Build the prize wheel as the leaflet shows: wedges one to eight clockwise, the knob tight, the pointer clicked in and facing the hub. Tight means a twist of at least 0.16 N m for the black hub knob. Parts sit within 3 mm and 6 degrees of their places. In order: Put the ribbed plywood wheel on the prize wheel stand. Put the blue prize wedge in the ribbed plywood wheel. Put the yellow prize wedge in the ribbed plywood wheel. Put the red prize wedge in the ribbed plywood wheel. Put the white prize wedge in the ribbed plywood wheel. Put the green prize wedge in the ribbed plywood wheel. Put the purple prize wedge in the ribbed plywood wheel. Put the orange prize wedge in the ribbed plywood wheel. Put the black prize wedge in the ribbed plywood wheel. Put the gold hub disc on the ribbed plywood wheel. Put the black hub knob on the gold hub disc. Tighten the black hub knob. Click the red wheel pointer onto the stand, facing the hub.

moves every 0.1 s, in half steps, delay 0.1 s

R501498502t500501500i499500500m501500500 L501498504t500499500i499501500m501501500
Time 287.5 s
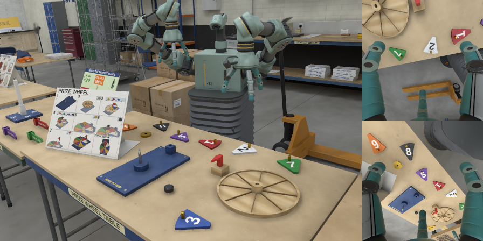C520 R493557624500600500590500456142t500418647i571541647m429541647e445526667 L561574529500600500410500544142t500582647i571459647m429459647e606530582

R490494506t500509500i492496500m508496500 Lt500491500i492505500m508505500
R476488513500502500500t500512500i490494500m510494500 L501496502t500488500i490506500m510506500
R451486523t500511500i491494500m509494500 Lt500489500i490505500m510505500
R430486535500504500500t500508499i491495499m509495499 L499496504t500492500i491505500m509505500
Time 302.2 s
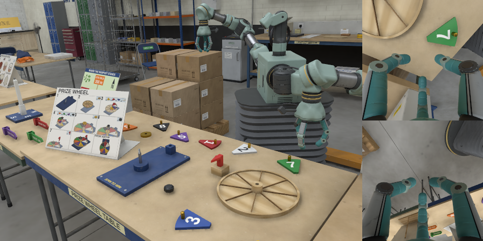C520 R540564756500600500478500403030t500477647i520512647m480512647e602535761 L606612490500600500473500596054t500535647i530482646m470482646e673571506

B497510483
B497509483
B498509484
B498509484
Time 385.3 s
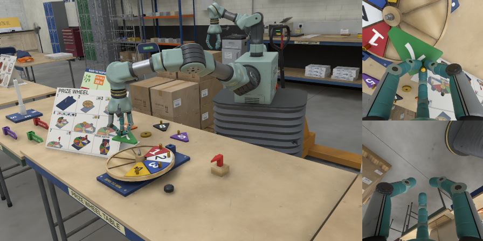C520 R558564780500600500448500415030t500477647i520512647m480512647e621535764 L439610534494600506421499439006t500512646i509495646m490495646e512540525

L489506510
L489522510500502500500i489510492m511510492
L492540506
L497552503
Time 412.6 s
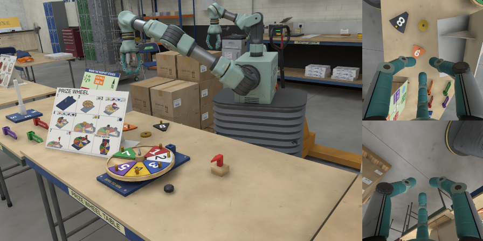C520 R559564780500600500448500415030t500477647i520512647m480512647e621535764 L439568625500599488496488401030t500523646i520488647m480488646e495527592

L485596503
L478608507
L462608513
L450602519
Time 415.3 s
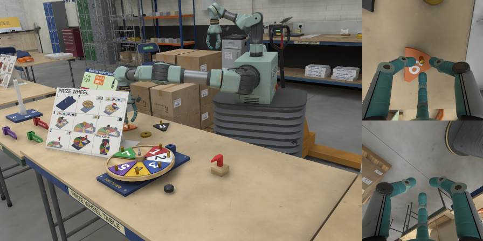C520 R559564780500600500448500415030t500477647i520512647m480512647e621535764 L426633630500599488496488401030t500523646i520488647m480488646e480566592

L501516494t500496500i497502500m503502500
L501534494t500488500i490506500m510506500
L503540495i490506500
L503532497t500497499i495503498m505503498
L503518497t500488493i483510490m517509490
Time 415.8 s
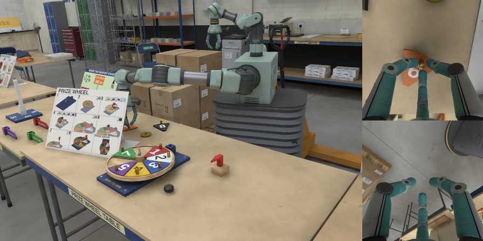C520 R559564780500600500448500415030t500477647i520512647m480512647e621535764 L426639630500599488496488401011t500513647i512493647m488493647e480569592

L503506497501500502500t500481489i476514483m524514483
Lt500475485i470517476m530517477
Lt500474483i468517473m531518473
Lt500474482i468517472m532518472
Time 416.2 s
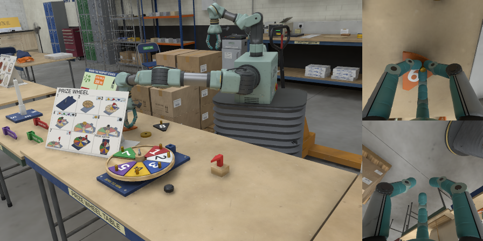C520 R559564780500600500448500415030t500477647i520512647m480512647e621535764 L426640630499599488496488401005t500510645i509495644m491495645e479570591

Lt500474483i468517473
Lm531518473
L500496498
L502480499500502500500t500475484i469517474m531518474
L502460499500506500500
L507436498500514500500t500476484i470516475m530517475
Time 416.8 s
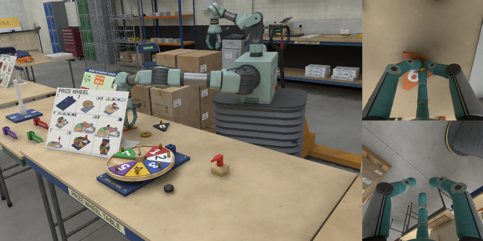C520 R559564780500600500448500415030t500477647i520512647m480512647e621535764 L426639630499599488496488401005t500510645i509495645m491494645e480568591

L512418495498522500500
L531404489498532500500t500478486i471516477m529517477
L551400484498538500500
L579426478500540498500
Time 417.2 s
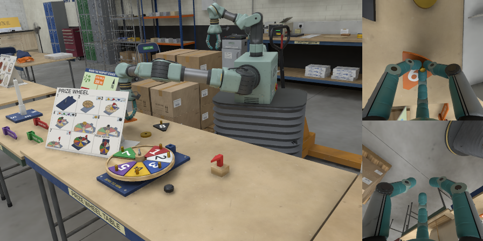C520 R559564780500600500448500415030t500477647i520512647m480512647e621535764 L428626630497599488483487402005t500510645i509495645m491494645e481560588

L600460470500540498500i472515478m528516477
L614486464499540498500t500479487m527516478
L617494456499540498500i473514479
L618498446499542498500
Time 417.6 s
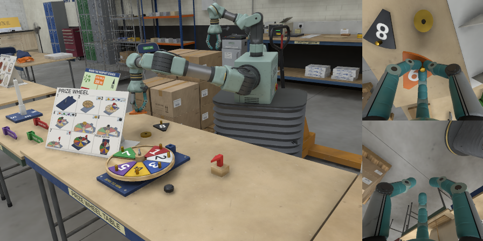C520 R559564780500600500448500415030t500477647i520512647m480512647e621535764 L447616624494599488456487411005t500510645i509495645m490495645e485549567

L614500437499542498500
L605500422499542498500
L592500409499542498500e543496397
L571500394499542498500t500480488i474514480m527515479
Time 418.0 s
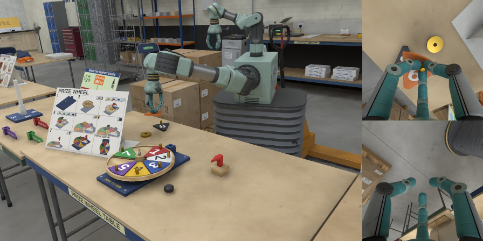C520 R559564780500600500448500415030t500477647i520512647m480512647e621535764 L467616612491599489434486427005t500510645i509495645m490495645e492548548

L553500383499542498500
L528500375499542498500
L506500372498542500500
L487498374498542500500
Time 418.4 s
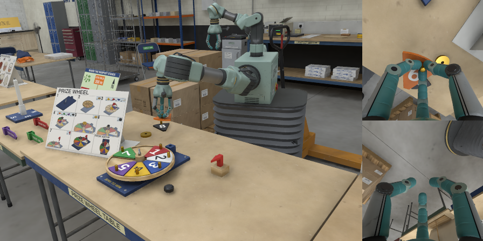C520 R559564780500600500448500415030t500477647i520512647m480512647e621535764 L475617594489599491418486445005t500510645i509495645m490495645e501550531

L472498376498542500500e566562413
L457498379498542500500e558566430
L448498381498542501500i474513481m526515480e550560446
L439498385498542501500e540550460
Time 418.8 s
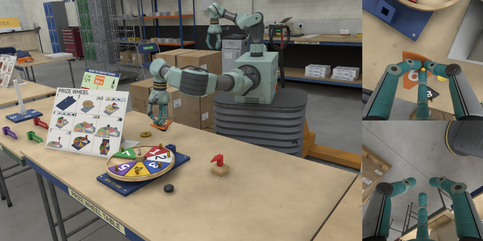C520 R559564780500600500448500415030t500477647i520512647m480512647e621535764 L471617571487599494406486469005t500510645i509495645m490495645e514561514

L434498388496542501500
L430498389496542501500t500481488
L427496392498542501500
L424496395497542503500
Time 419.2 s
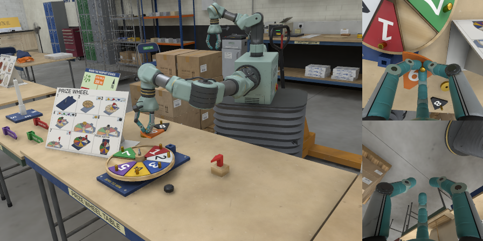C520 R559564780500600500448500415030t500477647i520512647m480512647e621535764 L459617550486599497401486495005t500510645i509494645m490495645e521569508

L422496397497544503500
L419496400497544503500
L418496404497542503500
L426502414497538503500
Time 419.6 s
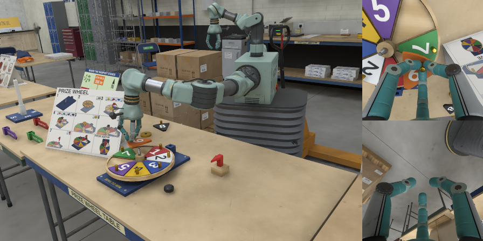C520 R558564780500600500448500415030t500477647i520512647m480512647e621535764 L443617529485599501404485526005t500510645i509495645m490495645e518568510

L435508427497532503500
L450518445500524502500
L464524462500518502500
L480524479
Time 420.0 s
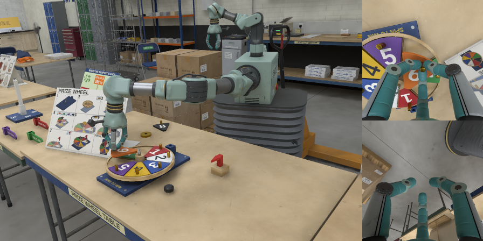C520 R558564780500600500448500415030t500477647i520512647m480512647e621535764 L432619517485599503411485542005t500510645i509494645m490495645e512566515

L492518490
hold
L502500500
hold
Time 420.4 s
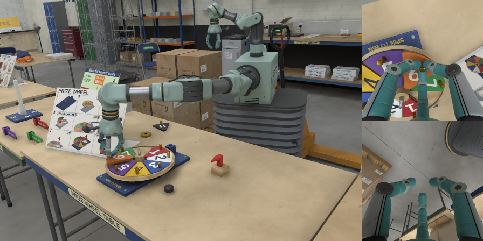C520 R558564780500600500448500415030t500477647i520512647m480512647e621535764 L429623514484599504413484546005t500510645i509494645m490495645e509567517

Li474513481m527514479
hold
hold
hold
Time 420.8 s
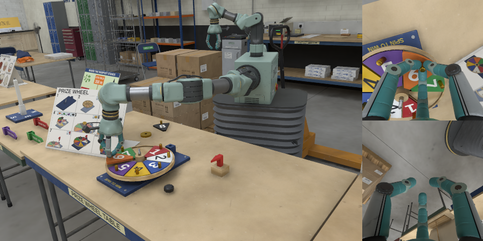C520 R558564780500600500448500415030t500477647i520512647m480512647e621535764 L429623514484599504413484546005t500510645i509494645m490494645e509567517

hold
L503496503
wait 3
L500502500500504500500
L498508501500508498500
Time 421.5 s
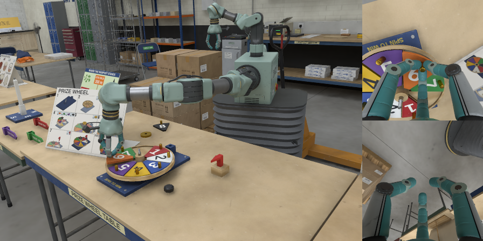C520 R558564780500600500448500415030t500477647i520512647m480512647e621535764 L429623514484599504413484546005t500510645i509494645m490494645e509567517

L498510501
L501508502
L508504500
L512502501500500498500
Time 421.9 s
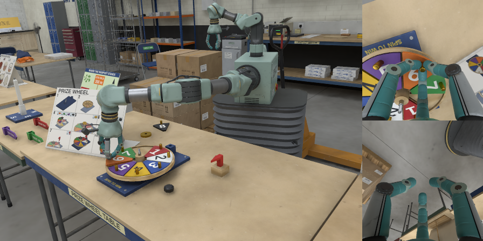C520 R558564780500600500448500415030t500477647i520512647m480512647e621535764 L429626514485599504414485549005t500510645i509494645m490494645e508568518

L508504500499500494500
L504506501500500490500
L498508501501500488500
L498506501500500490500
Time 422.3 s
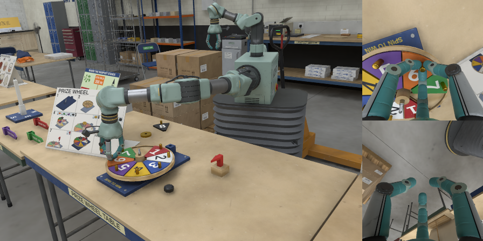C520 R559564780500600500448500415030t500477647i520512647m480512647e621535764 L429627514490599505413489549005t500510645i509494645m490494645e505568521

L498502500499500494500
hold
L504498499
hold
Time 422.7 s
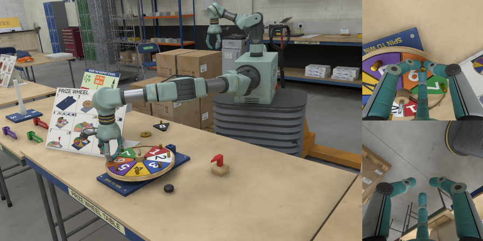C520 R558564780500600500448500415030t500477647i520512647m480512647e621535764 L429628514493600505413492549005t500510645i509494645m490494645e502568524

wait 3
L502496500t500490495i486507492m515508491
Lt500501500i499500500m501500500
L502494500t500502500i501499500m499499500
L504492501t500502500i502499500m498499500
L502486500t500503499i503498499m497498499
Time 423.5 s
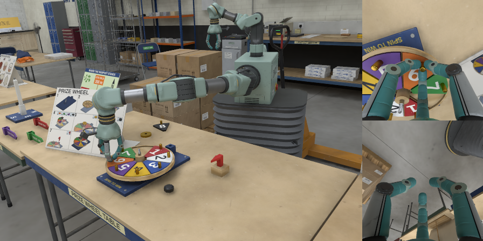C520 R558564780500600500448500415030t500477647i520512647m480512647e621535764 L429628514493600505413492549010t500513646i511493646m489493646e503567524

L504476501t500508500i507496500m493496500
L507464504t500509501i507496501m493496501
L514456510i506497501
L536458521m497498501
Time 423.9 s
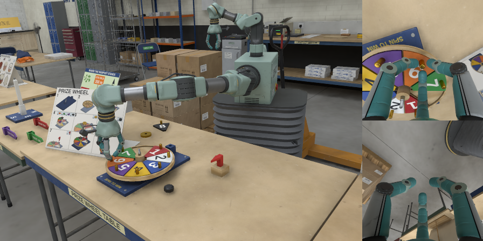C520 R558564780500600500448500415030t500477647i520512647m480512647e621535764 L429624514493600505413492549024t500521646i517490646m482490646e504565523

L559462535500500498500
L583472549499502498500t500501500i501499500e569516434
L599478559
L609486567
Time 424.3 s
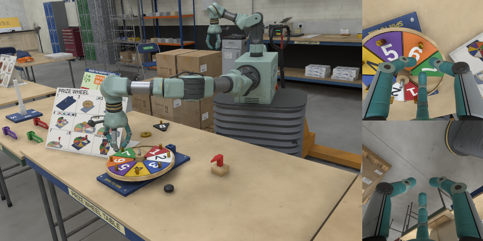C520 R559564780500600500448500415030t500477647i520512647m480512647e621535764 L441618521494600504414493550029t500523646i519489646m481489647e516567511

L618492574500500498500
L620496582499500496500
L619496588
L612496597
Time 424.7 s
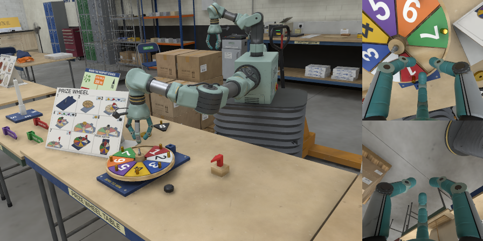C520 R559564780500600500448500415030t500477647i520512647m480512647e621535764 L459616533494600503414493550029t500523646i520488646m481489647e526574504

L604498605501502496500
L591498617
L577498625499502494500
L558498633e441436539
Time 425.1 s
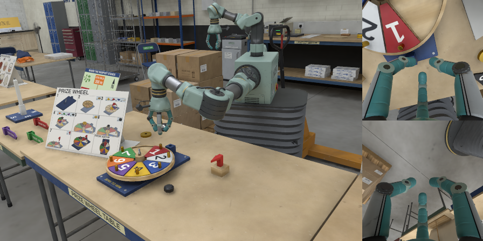C520 R559564780500600500448500415030t500477647i520512647m480512647e620535764 L478616552495600502414494550029t500523646i520488646m481489647e529576503

L542498640e422424559
L523498643501500496500e409418579
L508498648
L489500648501500496500
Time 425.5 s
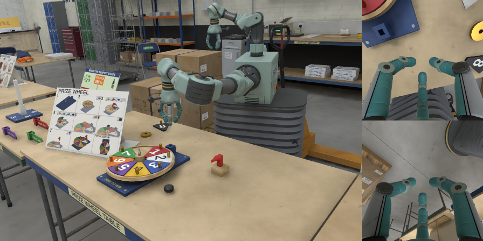C520 R558564780500600500448500415030t500477647i520512647m480512647e620535764 L486616580497600501414497551029t500523646i520488646m481489647e511560517

L475498646
L463500643
L453502643500500498500
L450510638501502496500
